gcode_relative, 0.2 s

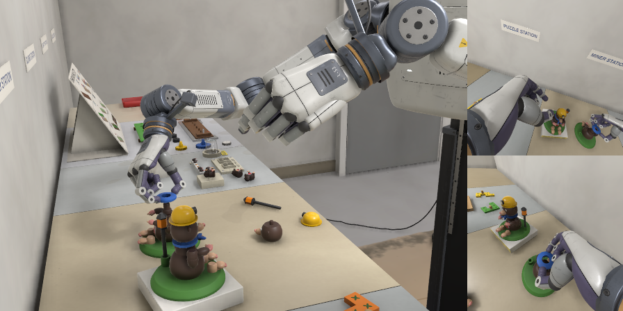R 653 -233 95, -12 45 -88, 96 26 0, 21, tips 17 21 107, 17 71 108, 6 44 67, -10 42 60, -22 40 55. L 668 72 311, 14 -75 -64, -98 -18 0, 11, tips 15 -28 125, 15 -66 125, 6 -44 74, -10 -40 66, -22 -39 59. Base. Camera 1062 562 470, -56 -77 -31, -80 60 -4

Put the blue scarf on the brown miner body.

T1 G91 G1 X0.9 Y0.5 Z-1.8 A0.0 B0.0 C0.0 S18.5
T2 G91 G1 X0.0 Y0.0 Z0.0 A0.0 B0.0 C0.0 S11.1
